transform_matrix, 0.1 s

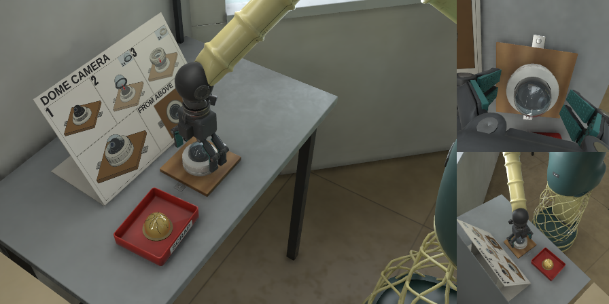R 737 198 44, 0 0 -100, -98 22 0, 112. Camera 191 935 1017, 37 -58 -73, -85 -52 -1
matrix: -0.215 -0.977 -0.004 0.737 -0.977 0.215 0.000 0.198 0.001 0.004 -1.000 0.044; gripper: 0.112

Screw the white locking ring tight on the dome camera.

matrix: -0.215 -0.977 -0.003 0.737 -0.977 0.215 -0.002 0.198 0.003 0.002 -1.000 0.044
